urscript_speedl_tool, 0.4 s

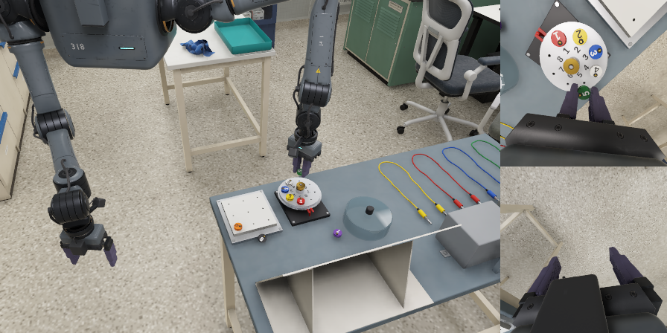R -411 860 596, 0 100 0, -100 0 6, 94. L 174 805 902, 0 100 0, -76 0 65, 23. Base. Camera 1717, 1 66 75, 100 -1 0

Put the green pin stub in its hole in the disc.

speedl(in_tool([0.000, 0.000, 0.000, 0.00, 0.00, 0.00]), a=5) # right
rq_move(0) # right
speedl(in_tool([0.007, 0.000, 0.051, -0.02, -0.02, 0.00]), a=5) # left
rq_move(255) # left
set_base([0.000, 0.000, 0.000])
